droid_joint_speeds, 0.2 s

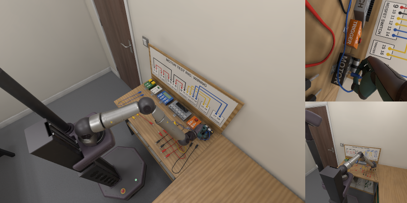R joints 22 82 -30 65 -33 -53 -26, 699 -398 882, 61 -65 -44, 74 67 3, 2, tips 17 34 106, 18 57 108, 7 45 62, -10 43 56, -22 42 51. Torso joints 777. Base. Camera 174 -523 1862, 33 50 -80, 78 -62 -7

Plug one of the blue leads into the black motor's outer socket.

[0.01, 0.01, 0.00, -0.02, 0.00, 0.00, 0.00, 1.00, 0.000, 0.000, 0.000, 0.000, 0.000, 0.000, 0.000, 0.000, 0.000, 0.000, 0.000, 0.000, 0.000, 0.000, 0.000, 0.000, 0.000, 0.000, 0.00]
